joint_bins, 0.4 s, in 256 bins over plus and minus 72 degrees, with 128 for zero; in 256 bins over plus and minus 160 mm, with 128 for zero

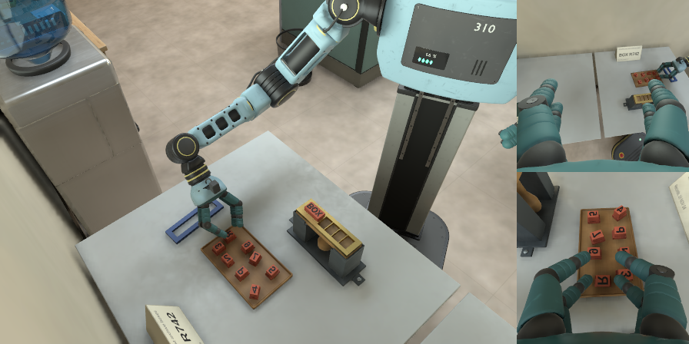R joints 13 33 11 69 74 -87 4, 500 -361 68, 30 65 -70, 91 -42 0, 30, tips 19 -23 131, 19 23 131, -19 24 131, -19 -23 131. L joints 64 64 -27 135 -98 81 -58, 449 157 472, 66 -44 -61, -54 -84 1, 112, tips 19 66 131, 19 -66 131, -19 -66 131, -19 66 131. Torso joints 710. Base. Camera 926 -16 882, -57 -33 -75, -44 89 -6

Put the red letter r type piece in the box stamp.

128 128 128 127 128 129 127 70 128 128 128 128 128 128 128 128 128 128 128 128 128 128 128 128 128 128 128 255 128 128 128 128 128 128 128 128 128 128 128 128 128 128 128 128
